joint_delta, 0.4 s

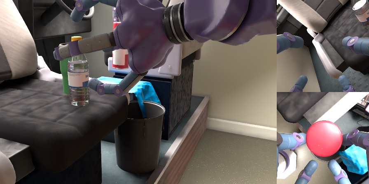R joints 32 -3 84 57 -132 144, 690 -188 630, 20 18 -96, -2 -98 -19, 62, tips 0 -53 179, 54 5 178, 0 29 174, -29 0 174. L joints -26 49 112 20 -8 118, 587 388 630, 93 -23 -29, -24 -97 -2, 109, tips 0 65 179, 65 0 179, 0 -64 179, -65 0 179. Camera 340 872 713, 27 -91 -30, -96 -29 1

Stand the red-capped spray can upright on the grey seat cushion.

R534465436495504357485t500512497i485487496m500500500r500500499 L499501500499501501501t500501500i500500500m500500500r500499500
